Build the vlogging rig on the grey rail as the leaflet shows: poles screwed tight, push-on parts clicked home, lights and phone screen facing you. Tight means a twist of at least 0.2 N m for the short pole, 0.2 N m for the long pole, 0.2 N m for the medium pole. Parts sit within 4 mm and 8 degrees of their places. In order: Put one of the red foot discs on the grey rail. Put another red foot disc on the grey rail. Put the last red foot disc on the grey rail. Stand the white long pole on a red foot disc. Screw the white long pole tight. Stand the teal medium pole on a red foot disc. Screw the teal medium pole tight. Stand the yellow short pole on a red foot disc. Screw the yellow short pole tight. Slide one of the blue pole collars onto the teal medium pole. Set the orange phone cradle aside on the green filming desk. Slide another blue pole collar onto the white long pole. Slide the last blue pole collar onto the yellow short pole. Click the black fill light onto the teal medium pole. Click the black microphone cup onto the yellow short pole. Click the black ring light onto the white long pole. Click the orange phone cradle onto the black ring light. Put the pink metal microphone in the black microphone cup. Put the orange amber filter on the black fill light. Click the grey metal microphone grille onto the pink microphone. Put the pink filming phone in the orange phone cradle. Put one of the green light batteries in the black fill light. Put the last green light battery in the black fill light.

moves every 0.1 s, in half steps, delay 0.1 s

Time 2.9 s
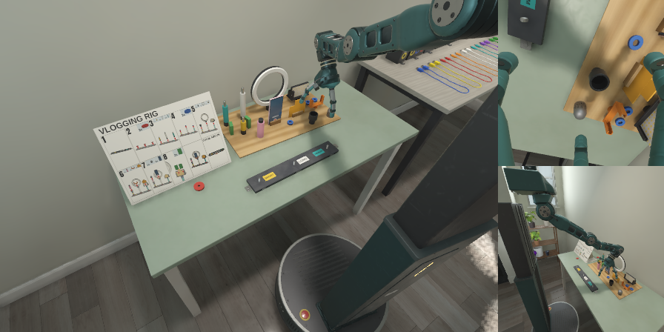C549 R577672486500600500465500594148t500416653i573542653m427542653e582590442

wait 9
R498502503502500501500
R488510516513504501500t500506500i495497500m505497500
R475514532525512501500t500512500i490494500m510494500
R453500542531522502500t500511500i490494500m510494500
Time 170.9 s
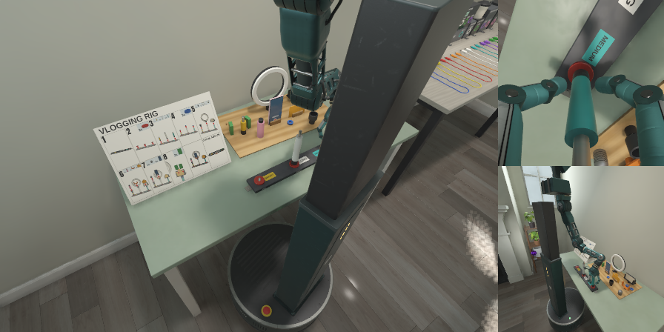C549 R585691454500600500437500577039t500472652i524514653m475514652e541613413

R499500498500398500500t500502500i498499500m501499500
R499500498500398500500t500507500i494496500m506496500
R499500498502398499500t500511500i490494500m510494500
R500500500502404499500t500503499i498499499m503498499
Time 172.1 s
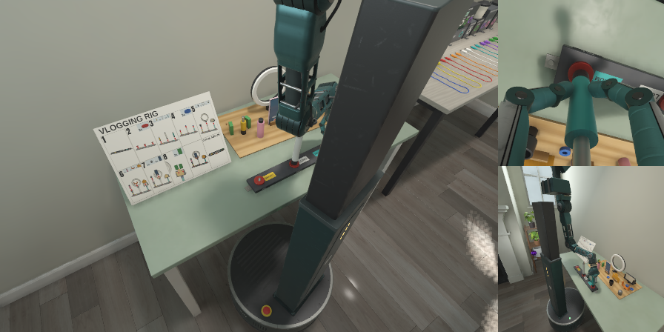C549 R584692453499600500401499483019t500482651i515509651m485509651e533619398

R500498500500604500500
R500498500500604500500
R500498500500604500500
R500498500500604500500
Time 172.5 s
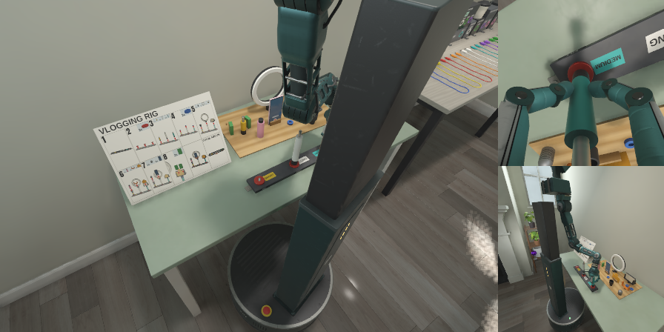C549 R584692454500600501413499549019t500482651i516509651m485509651e537616407

R500498500498602501500
R500498500498602501500
R500498500500602500500
R500498500500602500500
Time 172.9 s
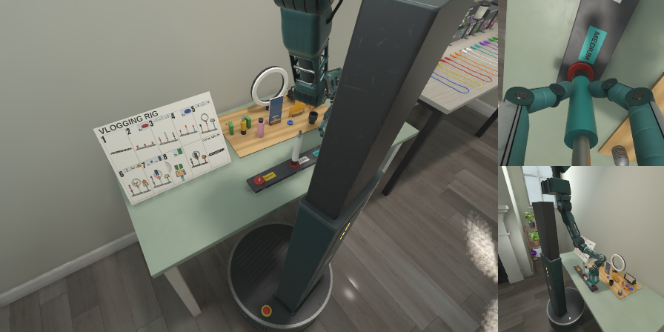C549 R584692454500600500472500596019t500482651i515509651m485509651e546610419

R500498500500604500500
R500498500500604500500
R500498500500602500500
R500498500500602500500
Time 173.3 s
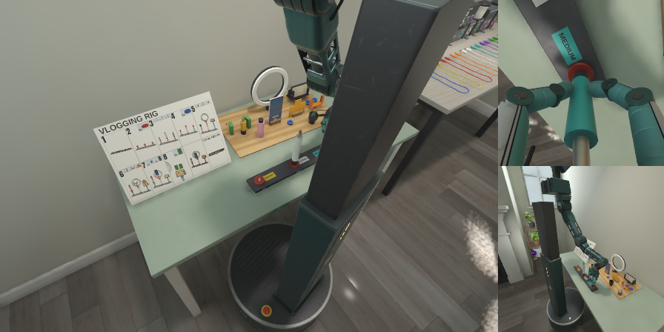C549 R584692453500600500549500587019t500482651i516509651m485509651e556604423

R500498500501602502500
R500500500503602501500
R500500500502602499500
R500498500500602500500
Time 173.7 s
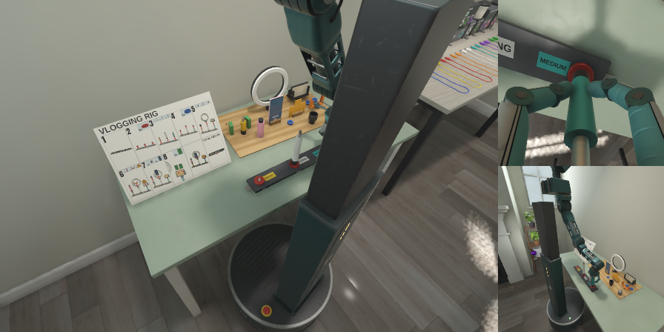C549 R584692453500600500596500528019t500482651i515509651m485509651e558606417

R500500500500604500500
R500500500500604500500
R500498500500602500500
R500500500500602500500
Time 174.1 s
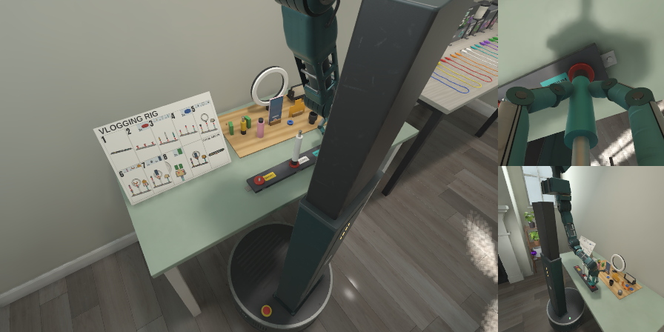C549 R584692453500600499588500452019t500482651i515509651m485509651e551613406

R500500500502602499500
R500500500502604499500
R500500500500604500500
R500500500499600498500t500516492i480488488m519489489
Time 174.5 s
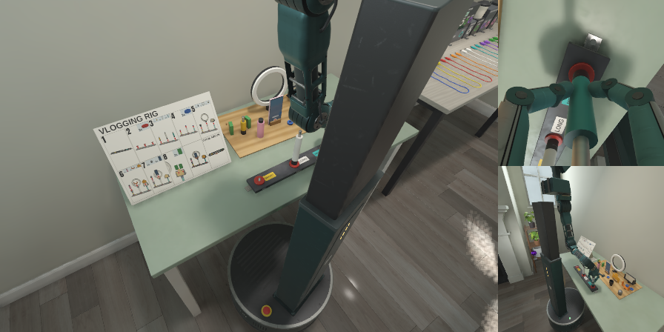C549 R584692453500600500529500404019t500482651i515509651m485509651e540618397

R500500500499594498500t500506498i493496497m507496497
R499500498500586500500t500499500i501500500m499500500
R500500500502564499500t500499500
R500500500502530499500t500499499i501501499m499501499
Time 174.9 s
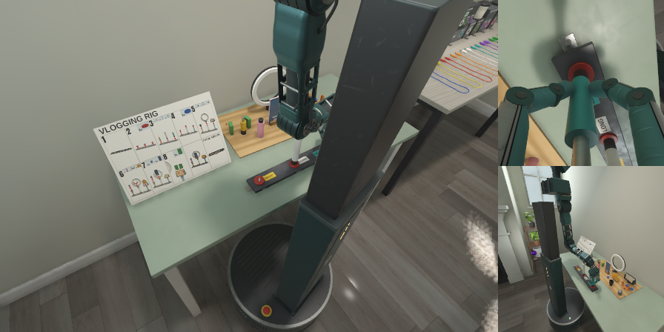C549 R584692453500600499459499409021t500481652i516509651m484509651e532619392

R500500500500508500500t500498499i502501499m499501499
Rt500495500i505503500m496502500
Rt500494501i505503501m494503501
Rt500495501i505503501
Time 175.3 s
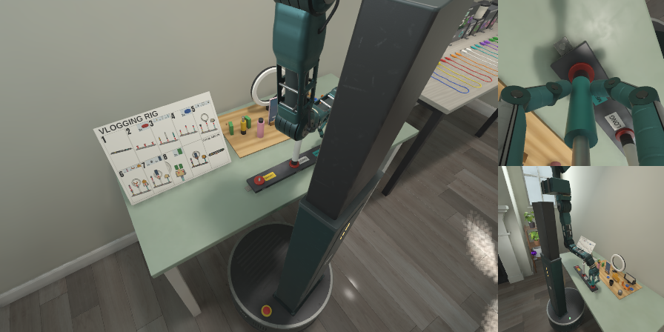C549 R585692453500600500447500415027t500478651i519511651m481511651e531619392

R499500498500482500500i503502501m497502501
R499500498498448501500
R500500500500424500500
R501500502501410502500t500499500
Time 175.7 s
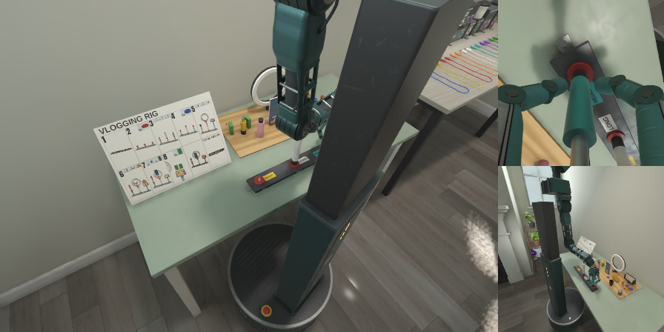C549 R584692453500600499463499407038t500473652i524514652m477513652e532619392

R503500501500400500500
R504498502502396499500
R501500502500396500500
R500500500500398500500
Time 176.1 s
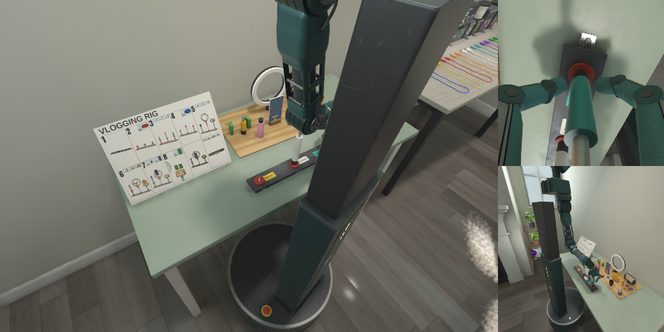C549 R584692453500600500534500406038t500472652i524514652m477514652e540618397

R500498500498398501500
R502498499498398501500
R500500500498398501500
R500500500501396502500
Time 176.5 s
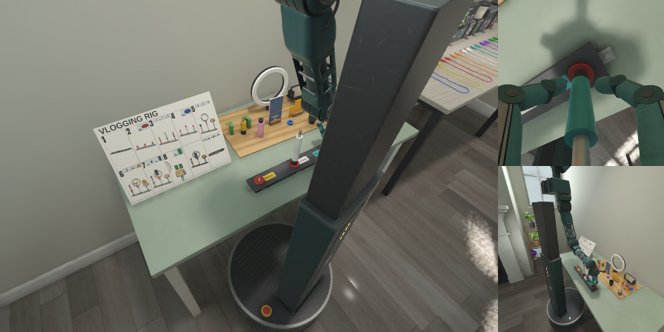C549 R585692453501600500590499457038t500472652i524514652m477514652e551613406

R501498502500396500500
R499498503498398501500
R498500501498398501500
R498500501500398500500
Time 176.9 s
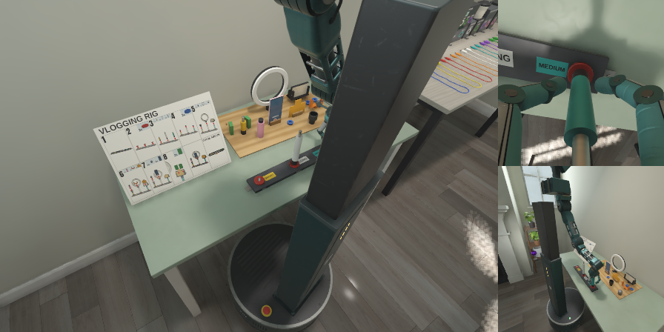C549 R585692453500600500594500533038t500472652i524514652m477514652e558606418

R498500501500398500500
R500498500500398500500
R500498500500396500500
R500500500500396500500
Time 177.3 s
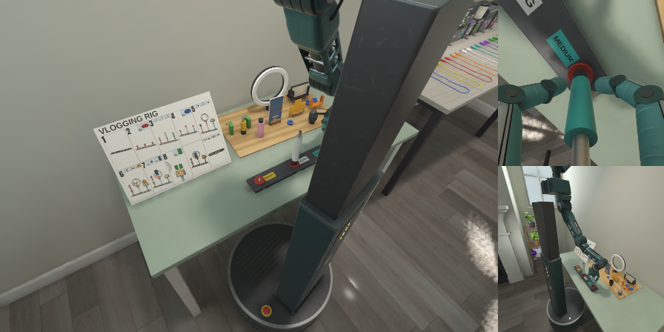C549 R585692453500600500544500590038t500472652i524514652m477514652e555604423

R497500499499398498500
R497500499499398498500
R499500498500398500500
R500500500500398500500
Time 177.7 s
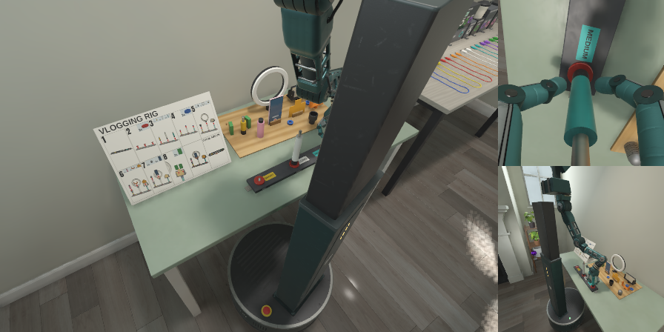C549 R584692454500600500467500594038t500472652i524514652m477514652e546610418

R499500498502398499500
R499500498502398499500
R499500498500398500500t500502500i498499500m501499500
R499500498500398500500t500508500i493496500m506496500
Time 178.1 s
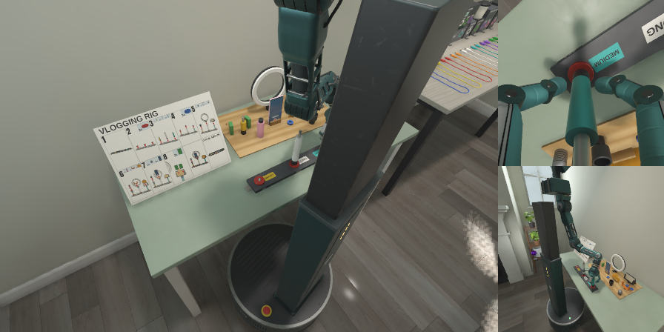C549 R584692454500600500410500544038t500472652i524514652m477514652e537616406

R499500498500398500500t500511500i490494500m509495500
R500500500502404499500t500502499i497498499m502499499
R502500499502412499500t500508496i489493494m511493494
R502500499502438499500t500516492i480488487m520489488
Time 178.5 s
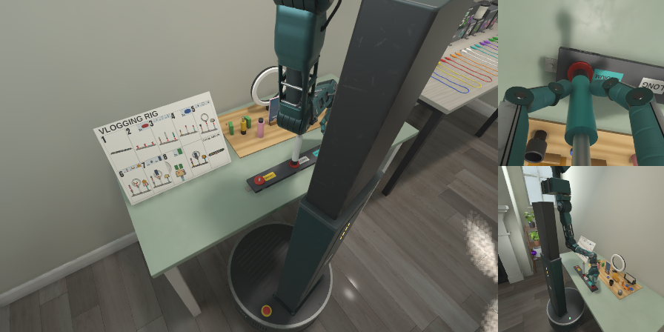C549 R584691454499600500405499470024t500480652i517510652m483510652e532619395

R500500500502472499500t500522489i474485483m526485483
R500500500500516500500t500517492i479488487m521488487
R500498500500558500500t500514494i482490490m518489490
R500500500500582500500t500513494i484491491m516490491
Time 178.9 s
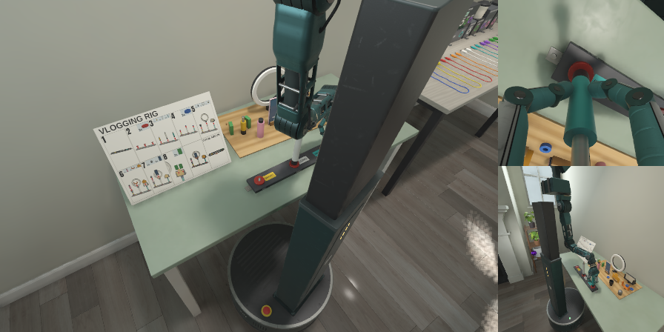C549 R584692453500600500413500450019t500482651i515509650m485509650e531619393

R500500500500594500500i483490490m517490490
R500500500498600501500t500516492i480488488m520488488
R500500500498604501500t500518490i478487485m523487485
R500500500500604500500t500519490i476486484m524486484
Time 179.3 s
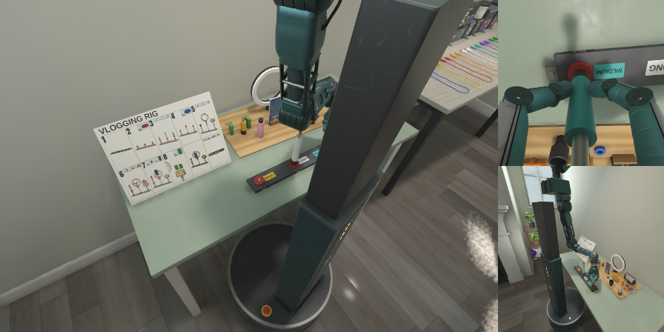C549 R584692453500600500401500515020t500481651i515509651m485509650e534618401

R500500500500602500500
R500500500500602500500m524486484
R500500500498604501500t500519490
R502500499498604501500
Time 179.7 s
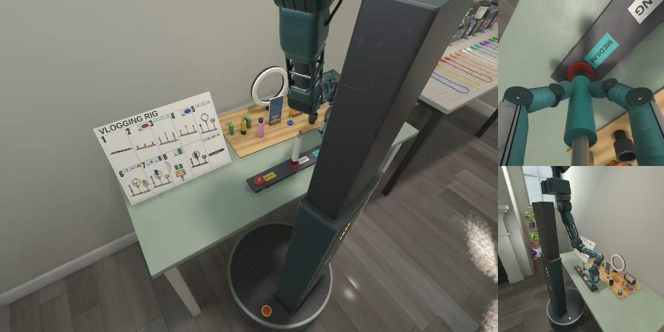C549 R584692454500600501441500581019t500482651i515509651m485509650e542613413

R500500500500602500500
R500500500500602500500
R502500499501602502500
R502500499501602502500
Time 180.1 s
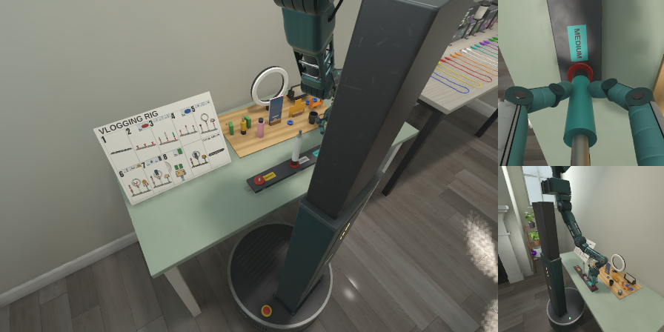C549 R584692454501600500515500599019t500482651i515509651m485509650e552606422

R500500500500604500500
R500500500500604500500
R500500500500602500500
R500500500500602500500
